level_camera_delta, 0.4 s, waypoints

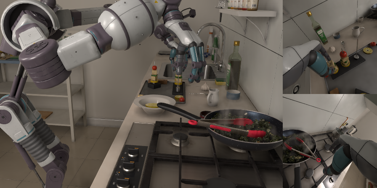R 148 211 846, -3 100 -2, 39 -1 -92, 76, tips 21 10 153, 30 106 155, 5 106 155. L 227 369 1597, -4 98 -17, -97 0 25, 16, tips 21 -34 153, 23 -85 155, 9 -55 79. Base. Camera 480, 0 32 95, 100 0 0

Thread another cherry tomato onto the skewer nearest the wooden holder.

R500500500500500500501t500500500i500501500m500499500 L500482500500500500507t500506500i499496500m500502511 B500500500
